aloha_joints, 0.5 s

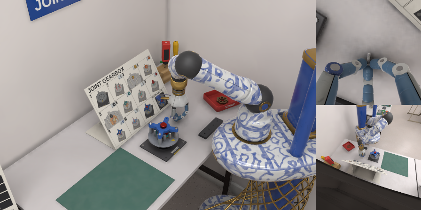R joints -5 54 -62 127 71 48 28, 305 -263 17, 0 -1 -100, -69 -72 1, 3, tips 0 -12 145, 9 6 145, -5 2 143. Torso joints 580. Base. Camera 662 1025 1148, -16 -77 -62, -98 20 0
[-0.079, 0.940, -1.085, 2.220, 1.241, 0.846, 0.482, 0.02, 0.000, -0.012, 0.145, 0.009, 0.006, 0.145, -0.005, 0.002, 0.143, 0.580, 0.000, 0.000, 0.000]

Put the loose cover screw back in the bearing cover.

[-0.101, 0.936, -1.121, 2.220, 1.222, 0.871, 0.494, 0.00, 0.000, -0.008, 0.143, 0.005, 0.001, 0.143, -0.004, 0.003, 0.142, 0.581, 0.000, 0.000, 0.000]
